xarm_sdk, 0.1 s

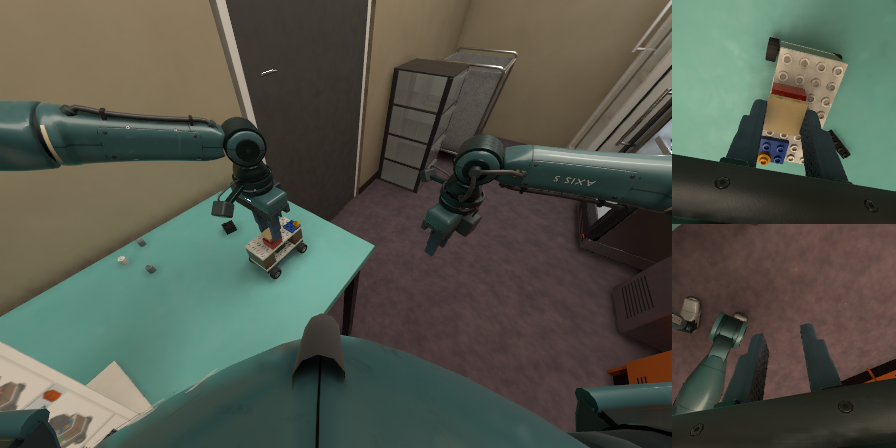R 410 -242 113, 0 -1 -100, 56 -83 1, 30. L 460 126 127, -1 0 -100, 63 78 0, 31. Base. Head -3 46. Camera 110 -4 500, 70 -4 -72, -5 -100 0
right.set_servo_cartesian([409.9, -242.0, 112.8, 179.6, 0.4, 33.9])
right.set_gripper_position(230)
left.set_servo_cartesian([459.9, 126.4, 127.1, -179.8, -0.3, 141.0])
left.set_gripper_position(239)
base.move(0.0, 0.0, 0.0)
head.move(-3.0, 45.7)

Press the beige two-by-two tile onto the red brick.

right.set_servo_cartesian([409.9, -242.2, 112.8, 179.7, 0.3, 33.9])
left.set_servo_cartesian([459.9, 126.3, 127.2, -179.8, -0.3, 141.0])
left.set_gripper_position(0)
